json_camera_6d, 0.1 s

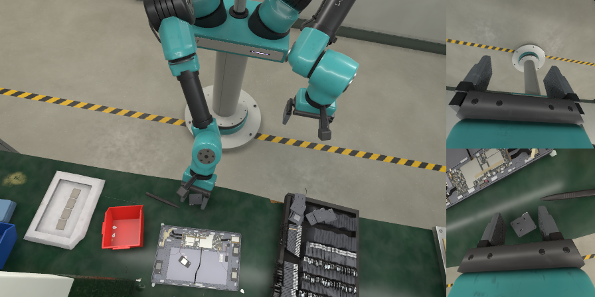R -91 163 855, -24 85 47, -94 -32 10, 58. L 229 -80 761, -8 45 89, -98 -18 0, 94. Camera 874, 8 -45 -89
{"right": {"position": [-0.091, 0.163, 0.855], "rotation": [-0.237, 0.420, -0.876, -0.941, -0.325, 0.098], "gripper": 0.058}, "left": {"position": [0.229, -0.080, 0.761], "rotation": [-0.156, 0.877, -0.455, -0.984, -0.177, -0.004], "gripper": 0.094}}

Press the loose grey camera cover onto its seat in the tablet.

{"right": {"position": [-0.089, 0.163, 0.856], "rotation": [-0.045, 0.411, -0.910, -0.993, -0.117, -0.004], "gripper": 0.058}, "left": {"position": [0.229, -0.080, 0.761], "rotation": [-0.156, 0.877, -0.455, -0.984, -0.177, -0.004], "gripper": 0.094}}
